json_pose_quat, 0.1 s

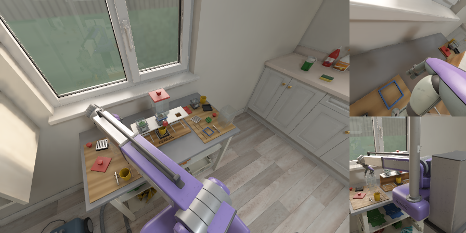R 796 96 131, 2 16 -99, 29 -94 -15, 78, tips 15 1 122, 24 94 122, 6 94 123, -9 31 78, -19 32 70. Base. Camera 23 125 874, 58 -41 -71, -58 -82 0
{"arm": {"position": [0.796, 0.096, 0.131], "rotation": [0.078, -0.986, -0.148, -0.020], "gripper": 0.078, "thumb": [0.015, 0.001, 0.122], "index": [0.024, 0.094, 0.122], "middle": [0.006, 0.094, 0.123], "ring": [-0.009, 0.031, 0.078], "little": [-0.019, 0.032, 0.070]}, "base": [0.000, 0.000, 0.000]}

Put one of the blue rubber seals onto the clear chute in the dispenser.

{"arm": {"position": [0.799, 0.087, 0.079], "rotation": [0.030, -0.999, -0.009, -0.006], "little": [-0.018, 0.033, 0.070]}}
